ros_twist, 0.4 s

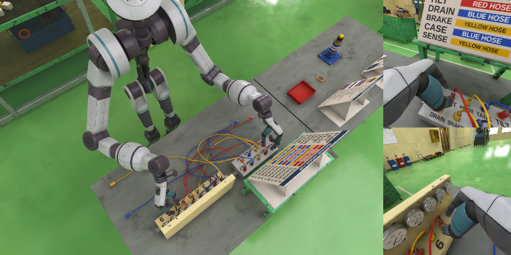R 697 -331 102, 55 25 -80, 35 -94 -6, 14, tips 21 34 153, 23 82 155, 9 54 93. L 749 304 104, 29 -54 -79, -85 -53 6, 14, tips 21 -34 153, 23 -82 155, 9 -55 93. Base. Camera 1021 -468 1580, -38 30 -88, 62 78 0

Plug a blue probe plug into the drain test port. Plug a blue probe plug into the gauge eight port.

right_twist: {linear: {x: -0.104, y: -0.040, z: 0.121}, angular: {x: -0.40, y: 0.26, z: 0.26}}
right_gripper: {position: 0.014}
right_thumb: {thumb_x: 0.000, thumb_y: 0.000, thumb_z: 0.000}
right_index: {index_x: 0.000, index_y: 0.000, index_z: 0.000}
right_middle: {middle_x: 0.000, middle_y: 0.000, middle_z: 0.000}
left_twist: {linear: {x: -0.122, y: 0.006, z: 0.119}, angular: {x: 0.46, y: 0.09, z: -0.13}}
left_gripper: {position: 0.014}
left_thumb: {thumb_x: 0.000, thumb_y: 0.000, thumb_z: 0.000}
left_index: {index_x: 0.000, index_y: 0.000, index_z: 0.000}
left_middle: {middle_x: 0.000, middle_y: 0.000, middle_z: 0.000}
cmd_vel: {linear: {x: 0.000, y: 0.000}, angular: {z: 0.000}}
